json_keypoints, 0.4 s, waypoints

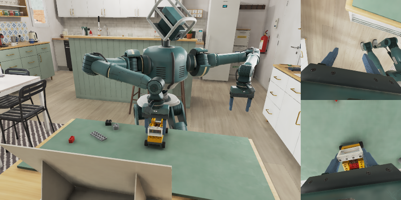R 450 -193 95, 0 0 -100, -42 -91 0, 63. L 359 310 108, -1 1 -100, -44 -90 0, 75. Base. Camera 1192 -432 546, -89 26 -36, 27 96 1
{"right": {"points": [450.1, -193.0, 215.4, 467.5, -155.1, 95.5, 432.6, -230.4, 95.4]}, "left": {"points": [359.7, 309.4, 228.0, 338.2, 267.7, 107.8, 379.6, 353.1, 108.2]}, "base": [0.0, 0.0, 0.000]}

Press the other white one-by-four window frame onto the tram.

{"right": {"points": [448.1, -192.8, 210.4, 463.4, -160.1, 90.5, 433.1, -225.3, 90.4]}, "left": {"points": [358.8, 310.0, 227.9, 338.2, 267.8, 107.8, 379.4, 353.2, 108.1]}}
